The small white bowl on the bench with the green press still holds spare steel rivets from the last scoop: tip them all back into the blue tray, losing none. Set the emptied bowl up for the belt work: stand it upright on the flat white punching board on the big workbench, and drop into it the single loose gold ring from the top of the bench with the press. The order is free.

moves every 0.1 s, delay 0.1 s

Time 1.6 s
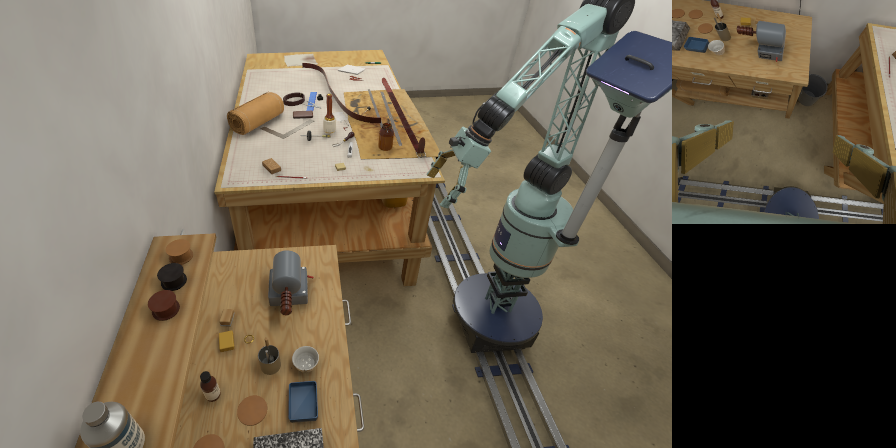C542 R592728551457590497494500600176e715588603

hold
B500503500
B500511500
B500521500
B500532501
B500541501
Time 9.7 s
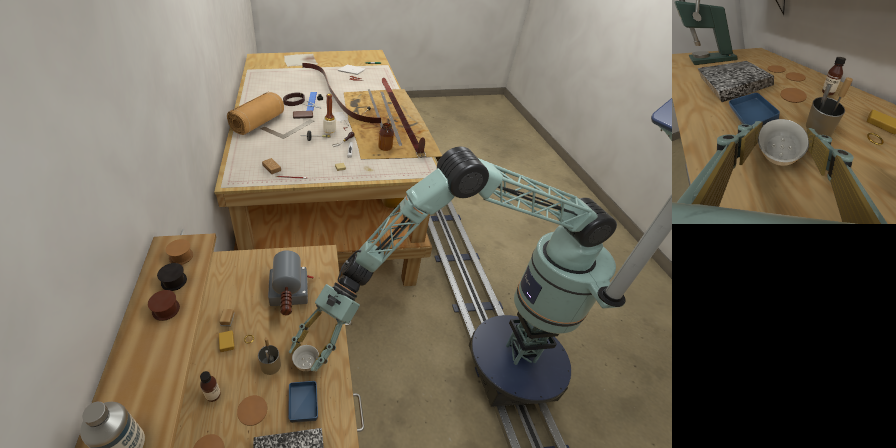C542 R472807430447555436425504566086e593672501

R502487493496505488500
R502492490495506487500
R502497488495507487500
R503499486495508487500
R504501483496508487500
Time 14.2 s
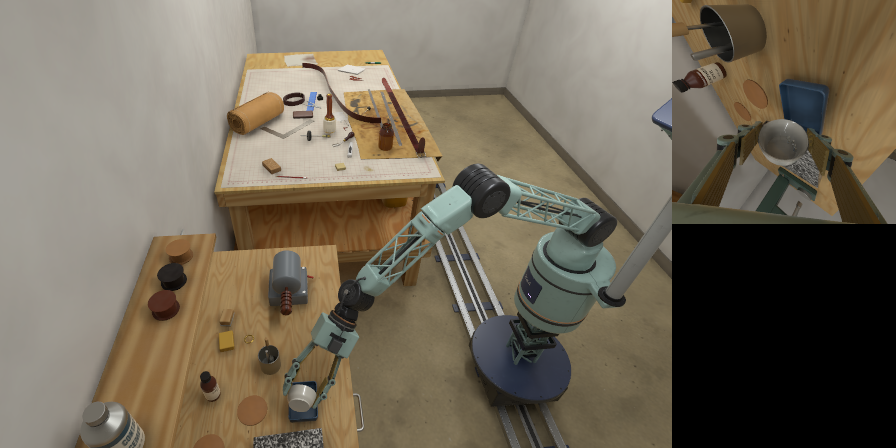C542 R471800395449565443585548479086e600673477

R501501503492511498500
R501502503492510498500
R501503502492510498500
R501502502491510499500
R501502503491510500500
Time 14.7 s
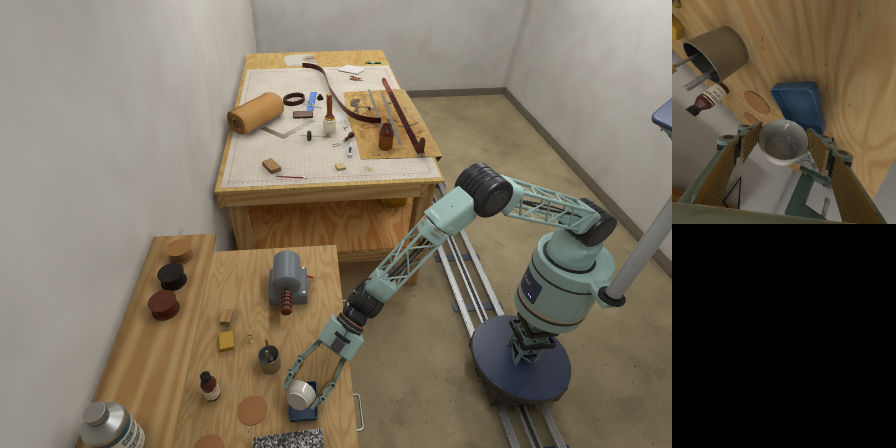C542 R471801396440558444580540456086e601671476

R501502503490511501500
R502503503490512501500
R502504503489513502500
R503504503487514503500
R503503503487515504500
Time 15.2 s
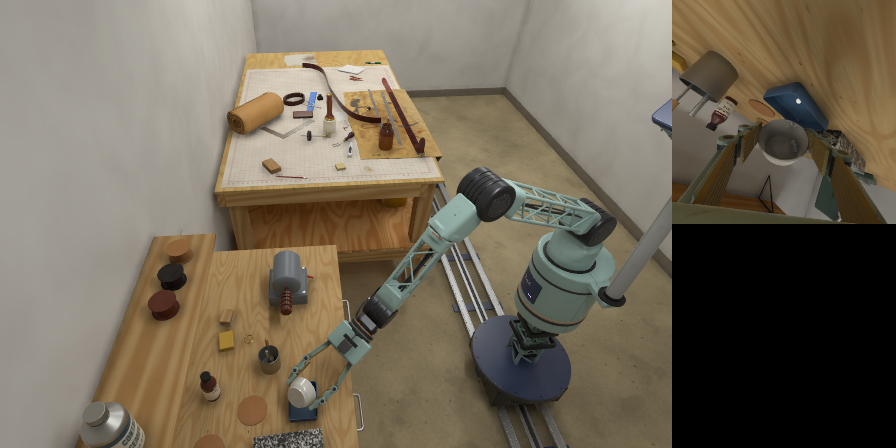C542 R472802398428546448567531433086e602672473

R503503502487515505500
R504503501488514506500
R504504501488514508500
R505503500488514509500
R504503499488514510500
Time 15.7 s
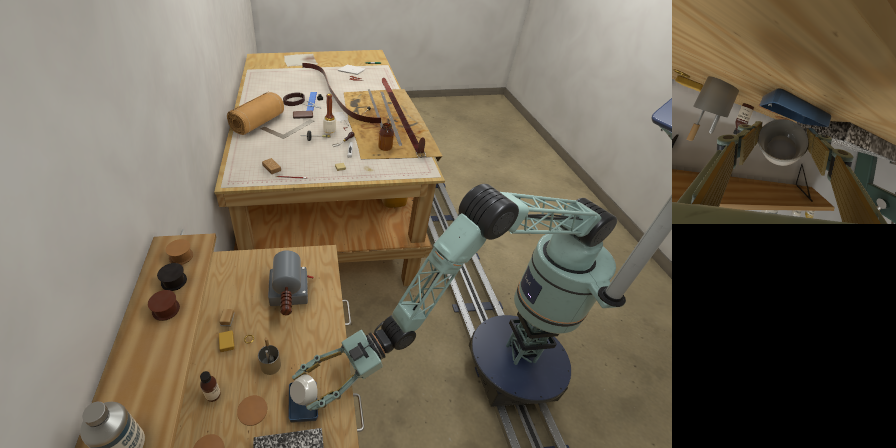C542 R474804399412527460545518413086e602679463

R504504498489514511500
R504504497491513511500
R504503497493511510500
R504502497494508509500
R502501498496505506500
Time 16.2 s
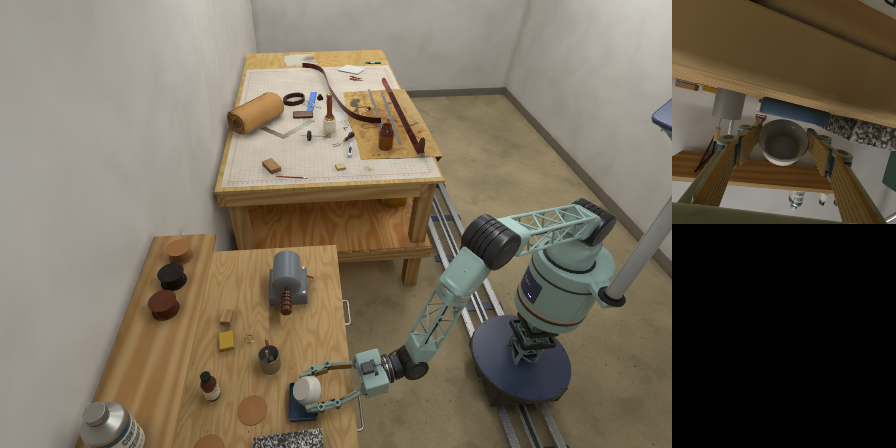C542 R476806399403506478523509403086e604695448

hold
hold
hold
R501489493503494497500
R503478485506489495500
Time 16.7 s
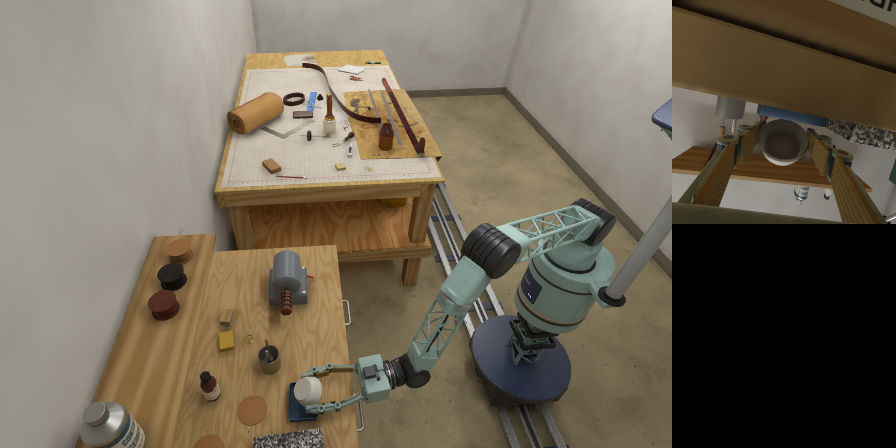C542 R477806398402502480521508402086e604700445

R508470479508486494500
R513469474510483495500
R518469474511483498500
R522471475512482500500
R524472475512483501500
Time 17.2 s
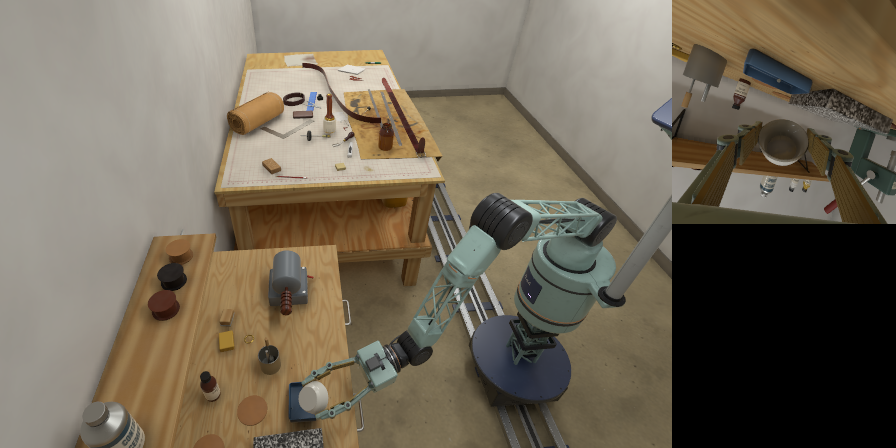C542 R483791386411513457545522413086e608680453

R525474477512483502500
R527476478513483503500
R528478480513484504500
R529478482513484505500
R529479484512484505500
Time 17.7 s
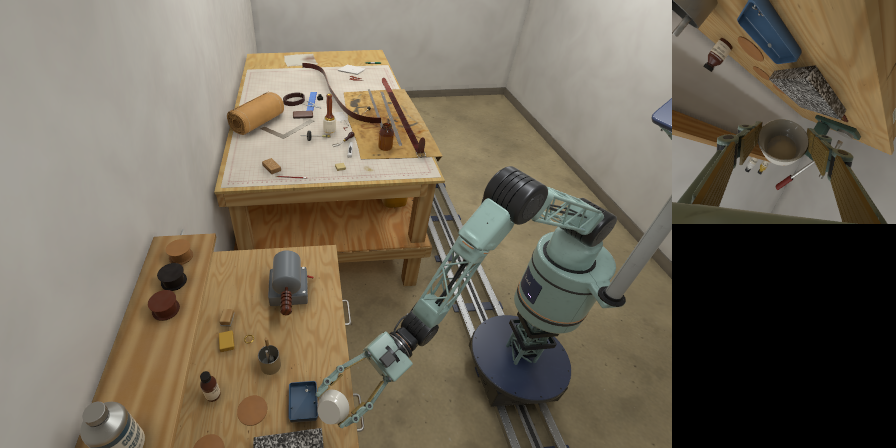C542 R497778374424521438564544436086e615663459

R529481487512485506500
R529482488513485507500
R530483490512485507500
R530484492512486507500
R528485493512486508500
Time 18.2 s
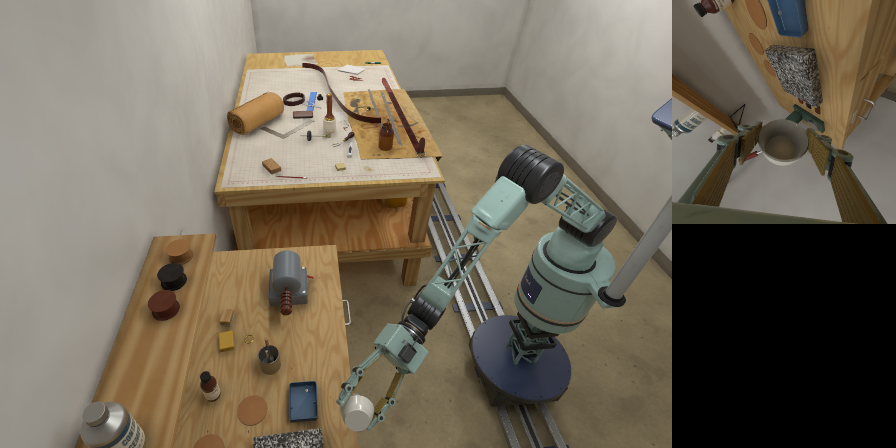C542 R512769368438529427570563466086e623650465

R528486494512486509500
R528487497512486510500
R527486498512487510500
R526487499512487510500
R525488499511487510500
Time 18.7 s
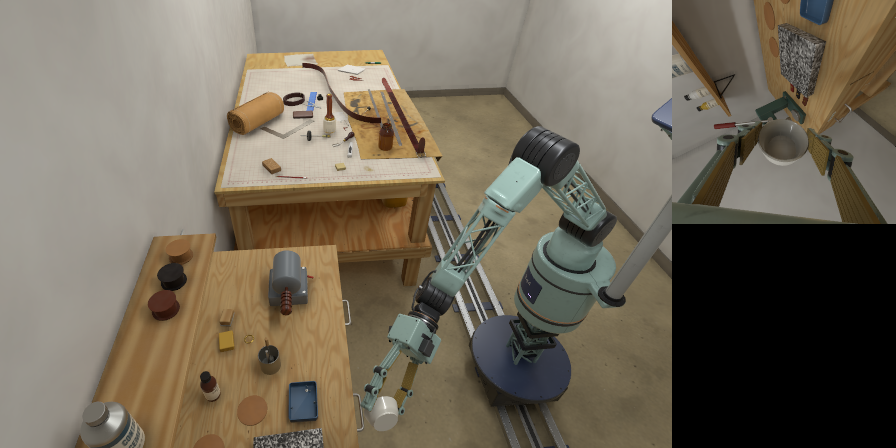C542 R526761365450536421561579498086e631639469

R525488501511487511500
R524488502511487511500
R523489503511488511500
R522489503510488512500
R521490503510488512500
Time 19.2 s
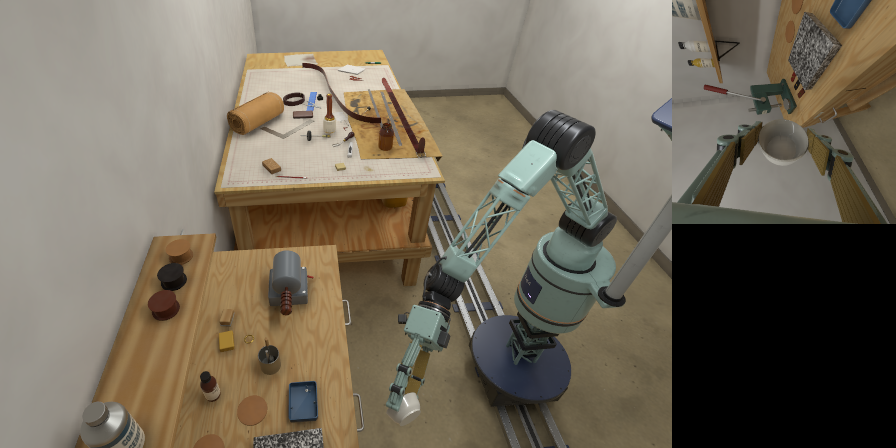C542 R539755366459543420540588526086e639630474

R520489504510488512500
R519489505510488513500
R518489505509489513500
R517489505509489513500
R515490505509489513500
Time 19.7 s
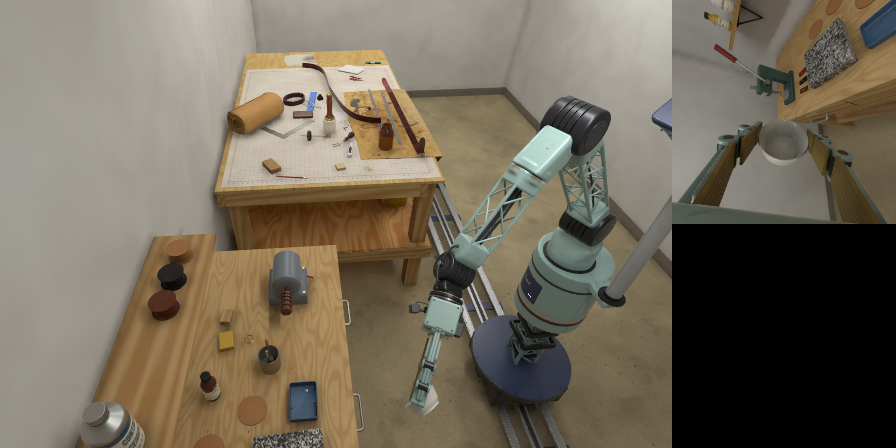C542 R549750368465549420511587548086e647623478

R515489507509489513500
R514489506508489513500
R513489506508489513500
R512490507508489514500
R512489507508489514500
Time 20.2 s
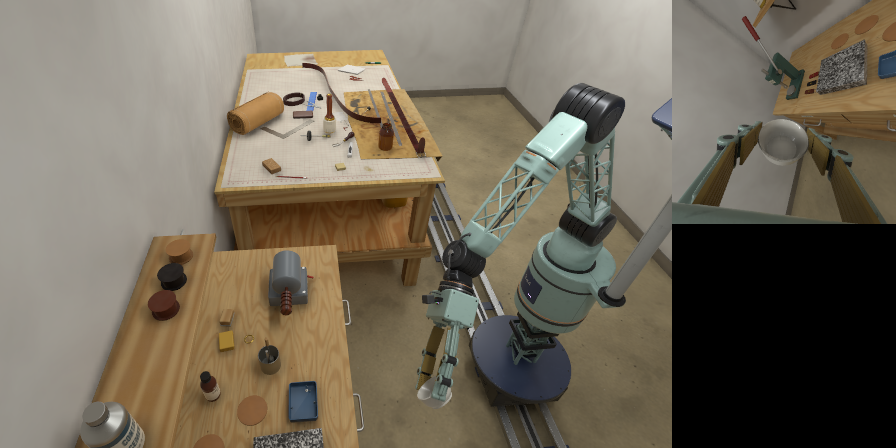C542 R557744372467553422478576561086e654616482

R512488506508490514500
R510488505508490514500
R509488506507490514500
R509488506507489514500
R508487506507490515500
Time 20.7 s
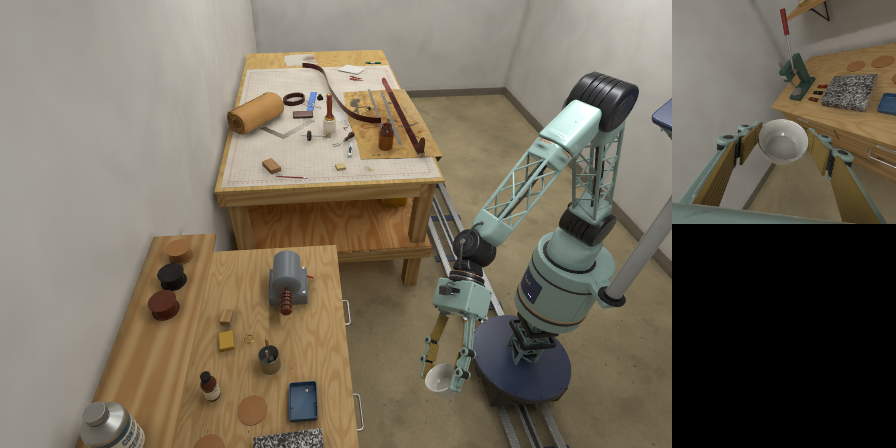C542 R562738375468556423448557563086e662611485

R508487506507490515500
R507487505506491515500
R506487504506491514500
R505487504506491514500
R504488505506492513500
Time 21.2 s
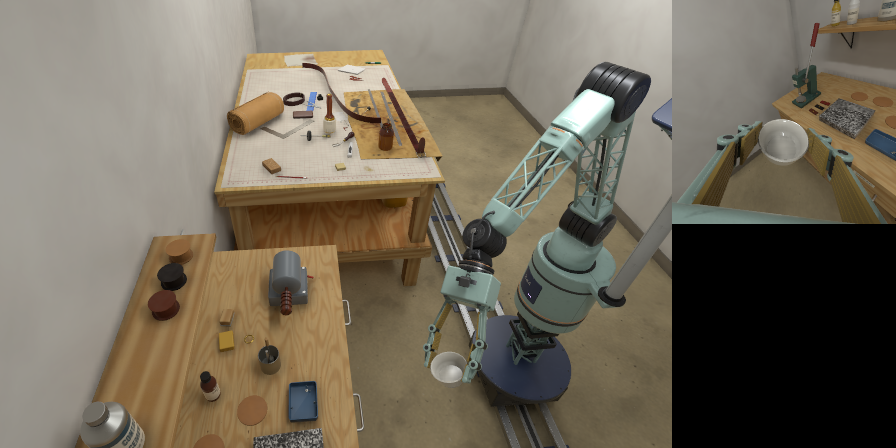C542 R566731378465556425424531557086e669606489

R503490504504493511500
R502495502502496506500
R500499500
R500500500500500500500
hold
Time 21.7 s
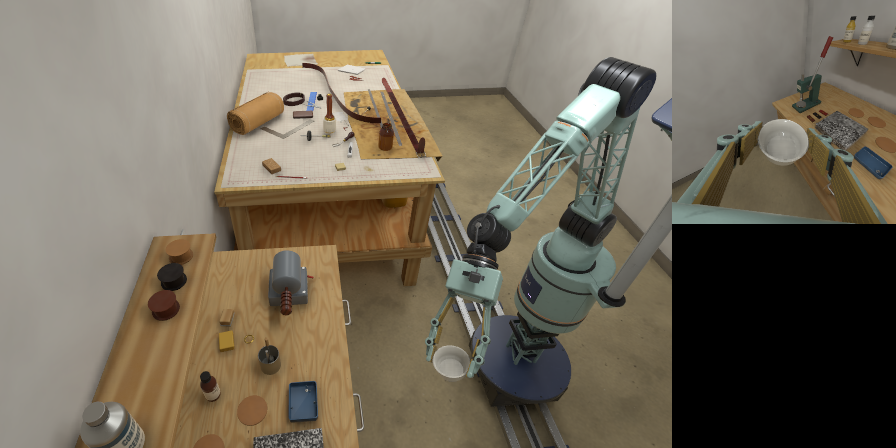C542 R567728379464555425416517552086e673604491

R500499500
B500499498
B500497495
B500495492
B500493489
B500491486
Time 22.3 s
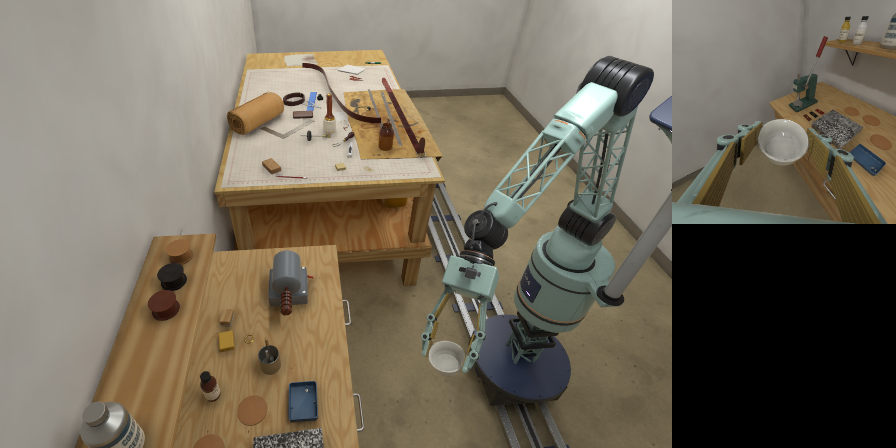C542 R564727383463555426417517554086e672604493

R500500500500500501500 B500489482
B501487479
B501484476
B500482473
B501479469
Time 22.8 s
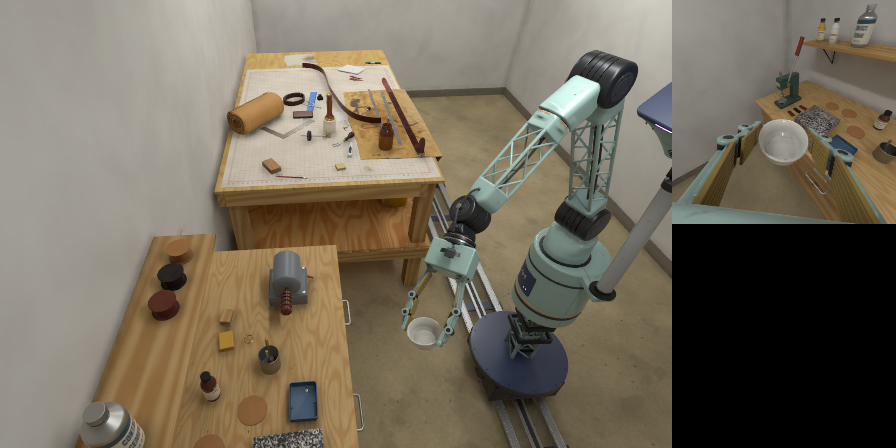C542 R553728404457555429421516560086e669604504

B503477466
B503474464
B504471461
B506468459
B507465456
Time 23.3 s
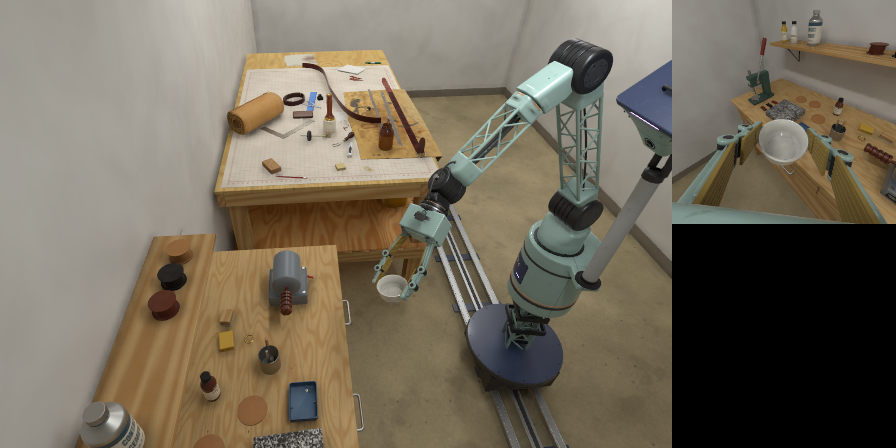C542 R536727444448555435430516570086e664604527

B509462453
B511460451
B513457449
B516454447
B519451445
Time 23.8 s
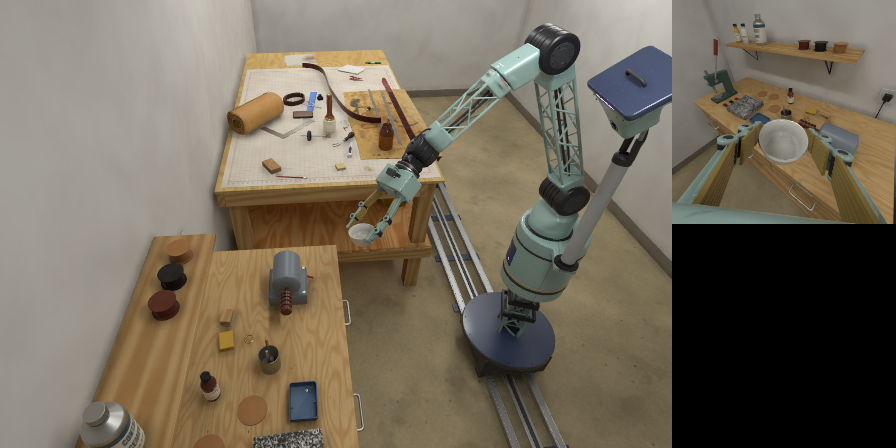C542 R518727504437555445444517581086e660604562

B523449443
B526447441
B529446439
B534445438
B538444437
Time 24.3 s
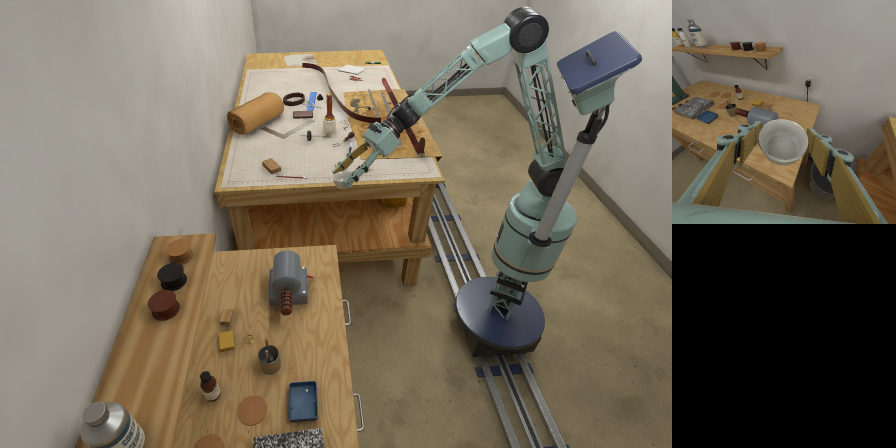C542 R506727585427555460463517591086e657604609

B541444436
B545445435
B549446435
B553447434
B557449433
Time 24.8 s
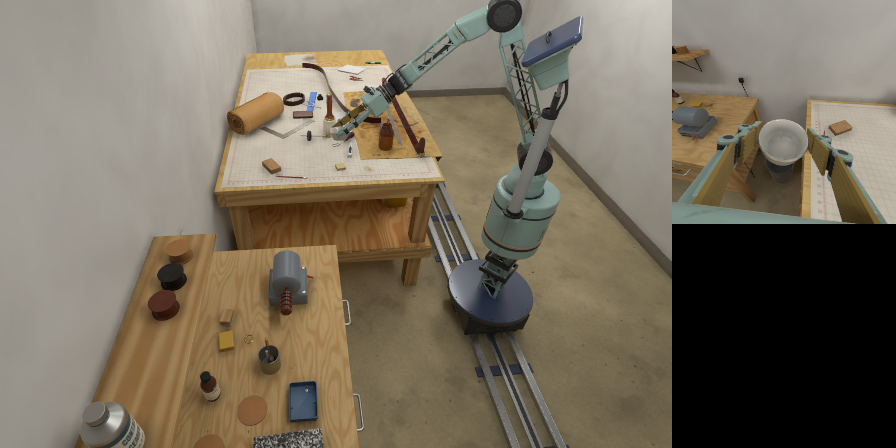C542 R505728679419555478485517597086e658604665

R500500500 B560451432
B562454433
B564457433
B566461434
B567465434
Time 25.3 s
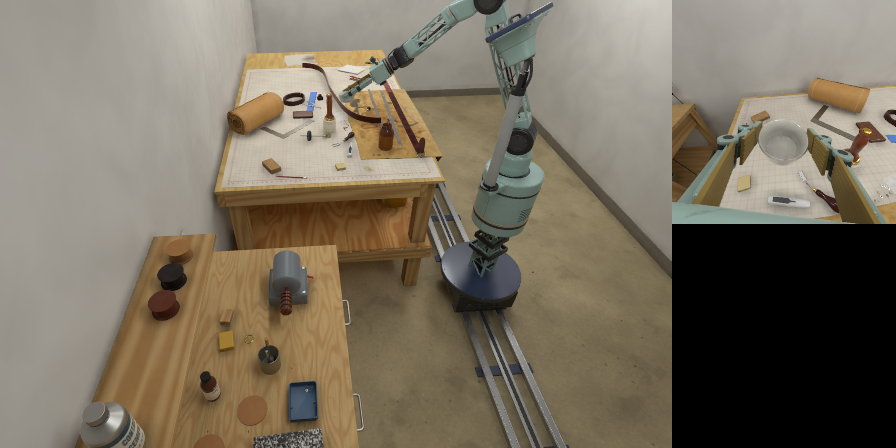C542 R518728776417555499510517598086e664604724

B568468434
B568472435
B568477435
B567481437
B565484438
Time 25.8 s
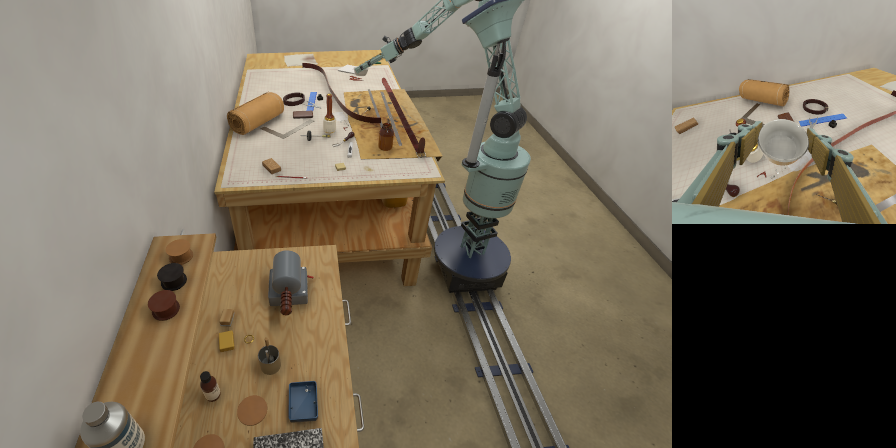C542 R543728864419555519534517593086e673604779

B563487439
B561491441
B558494443
B555497445
B552500446
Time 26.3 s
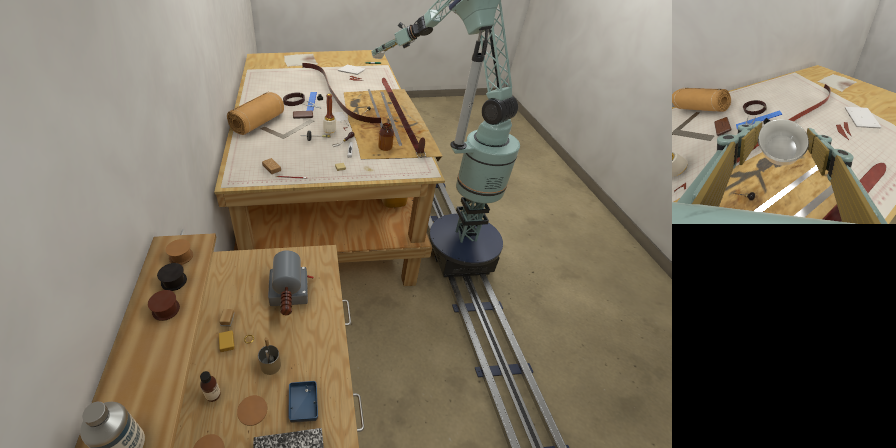C542 R576728935425555537553517583086e685604823

B549501448
B545502451
B542505453
B538506456
B535506458
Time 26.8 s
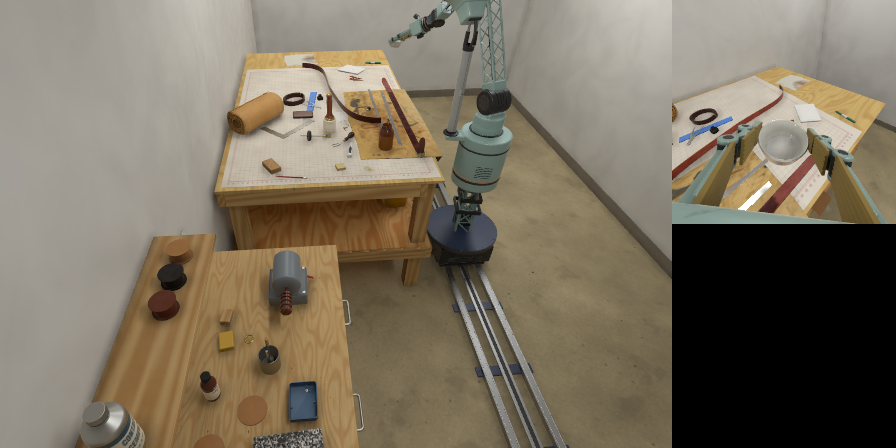C542 R609728984433555550568517572086e697604855

B531507460
B528507463
B525506467
B523507470
B519507473
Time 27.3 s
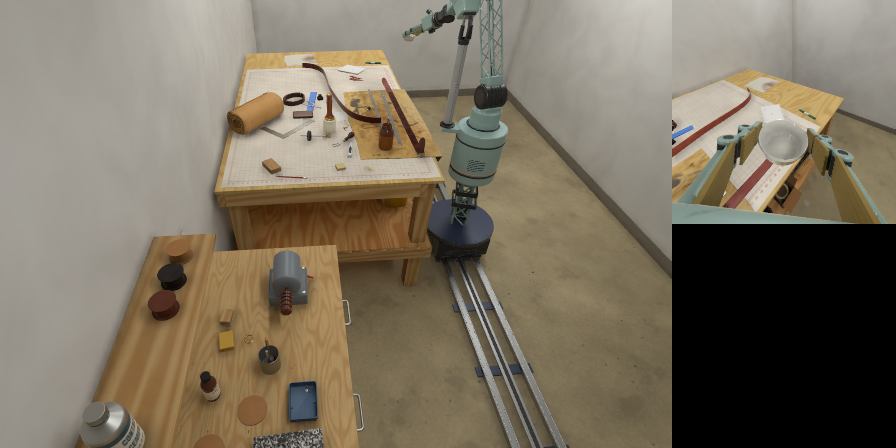C542 R638727999441555559577517561086e707604875

B517506475
B514505478
B512505482
B509504485
B507503488
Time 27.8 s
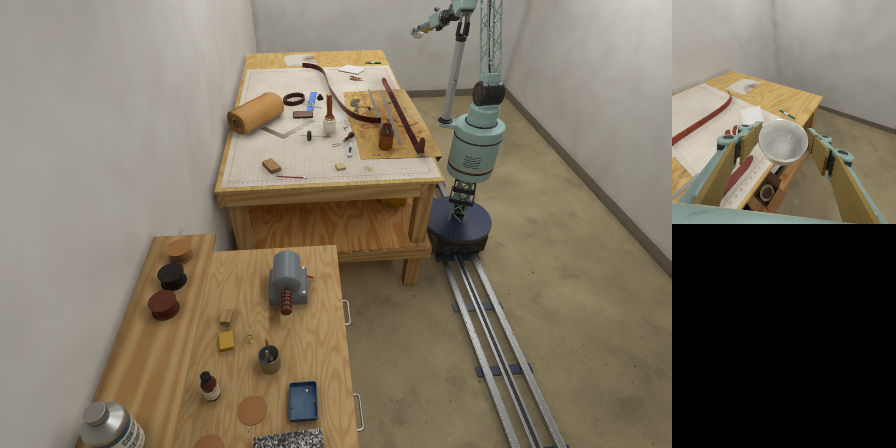C542 R655728999446555564582517555086e713604885

B505502492
B503501495
hold
hold
hold
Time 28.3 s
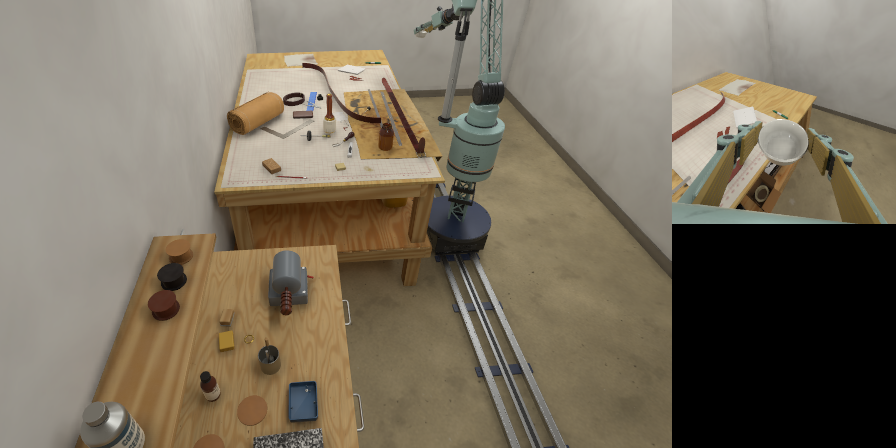C542 R660727999448555565583516553086e715604888

hold
R498501501
R485505505
R470511511500499500500
R457516515501499499500
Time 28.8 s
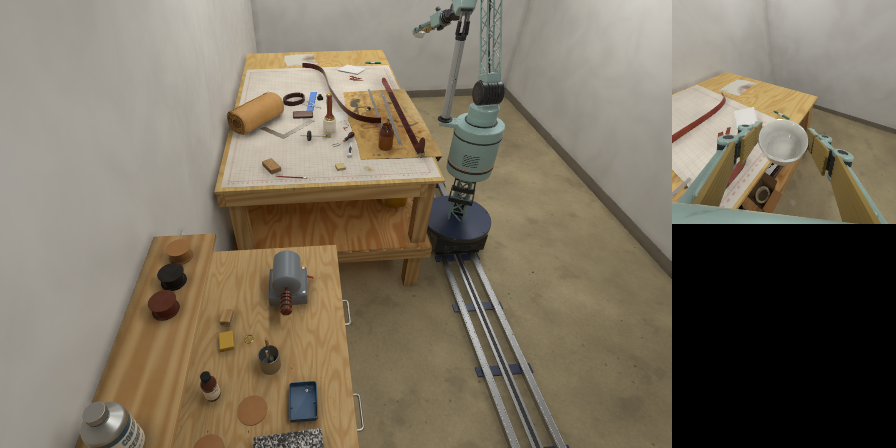C542 R656729999448555565583516553086e714605889

R452517517502498499500
R450518517502498500500
R450518518502498500500
R450518517502498500500
R450518517502498500500
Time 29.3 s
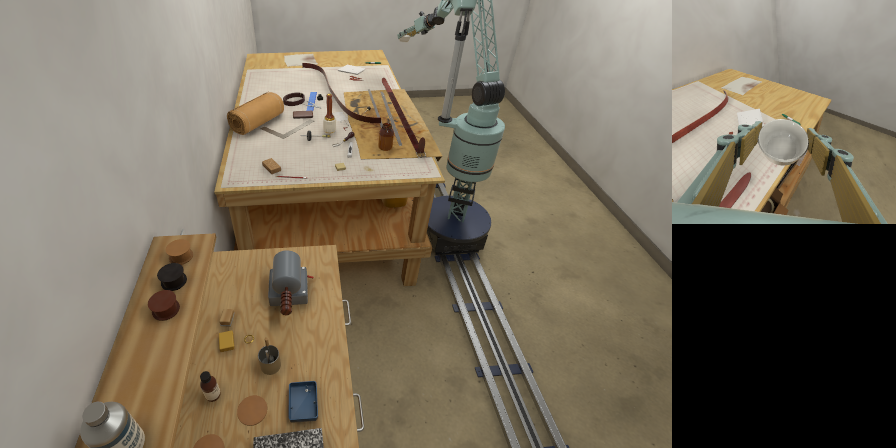C542 R630739999447556564582514556086e701613902

R450520518501497500500
R450520518501497501500
R451519517502497501500
R451519517503497500500
R451520518503497500500
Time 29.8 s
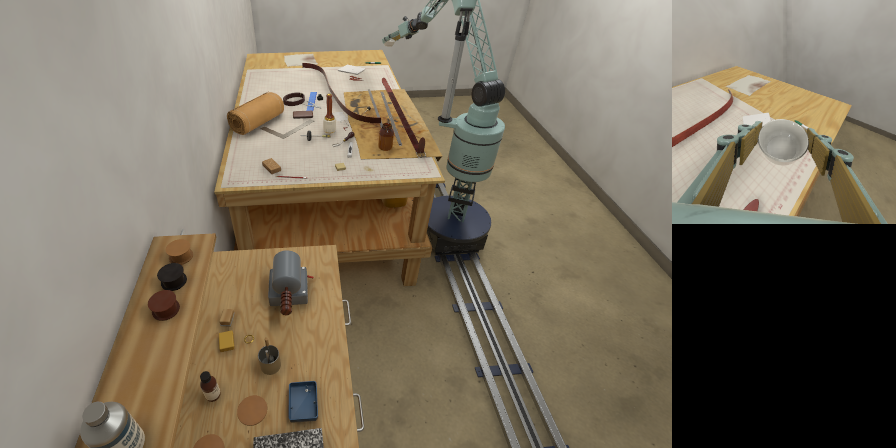C542 R603750999444556561579512560086e686626915

R450521518502497500500
R451522518502497500500
R451522518502497500500
R452523518503496501500
R453524517503496500500
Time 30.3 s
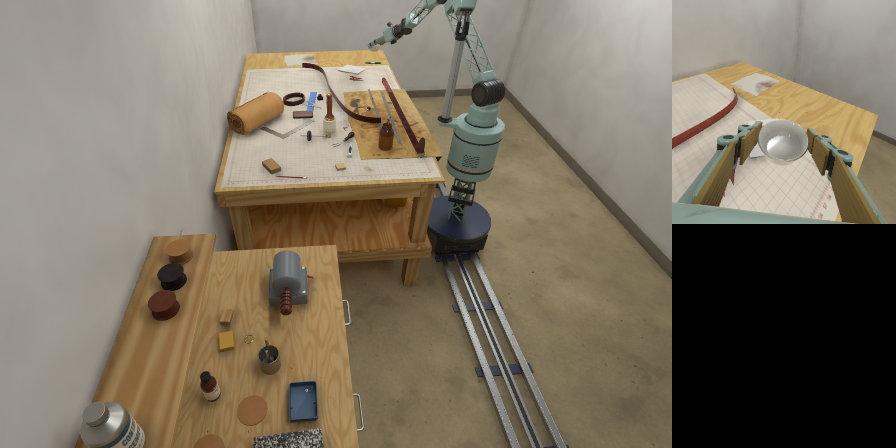C542 R577762999442556559575510565086e670643927

R453525518503495500500
R453526518503495500500
R455528518503495500500
R457530516503494500500
R461531516504493500500
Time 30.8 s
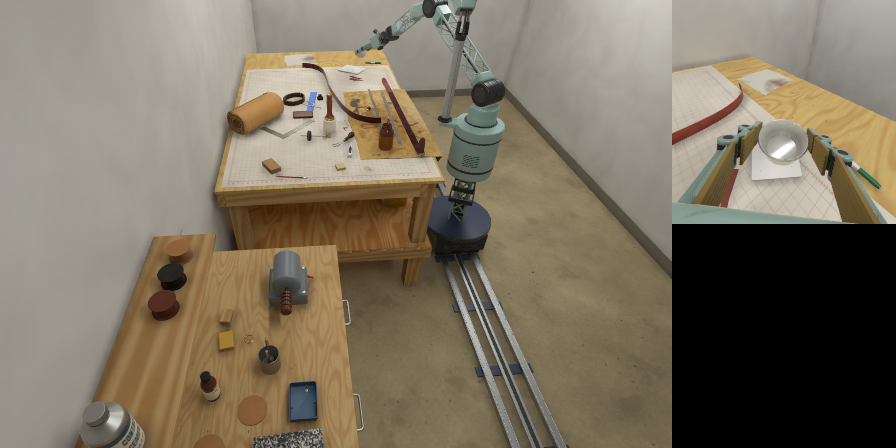C542 R552777999438556555569506572086e656664937

R467531514504492500500
R475531511504492500500
R482531509504493500500
R489529507
R494526504
